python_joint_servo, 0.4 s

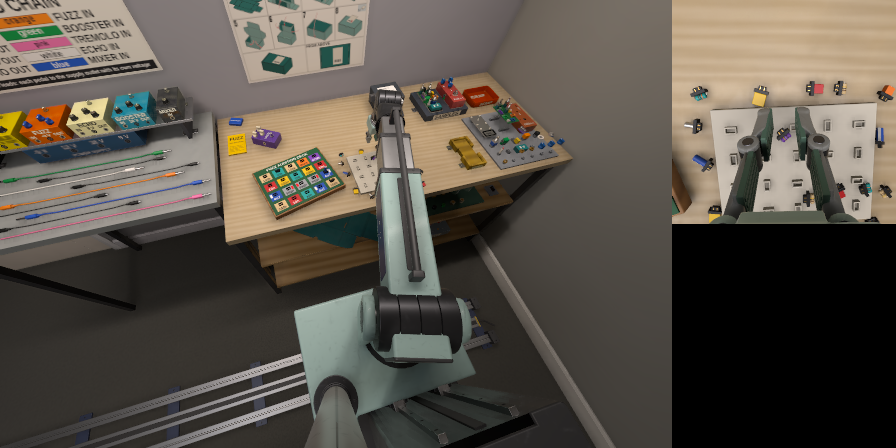R joints 17 90 105 57 4 -68 161, 729 -198 97, 38 -5 -93, 0 -100 5, 22. Torso joints 687. Base. Camera 18 152 790, 47 -13 -87, -27 -96 0
arm.servo_j([0.305, 1.569, 0.105, 0.057, 0.072, -1.188, 2.816])
arm.gripper.move(0.022)
torso.move(0.687)
base.move(0.000, 0.000, 0.000)

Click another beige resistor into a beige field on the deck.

arm.servo_j([0.433, 1.437, 0.102, 0.055, 0.293, -0.765, 2.671])
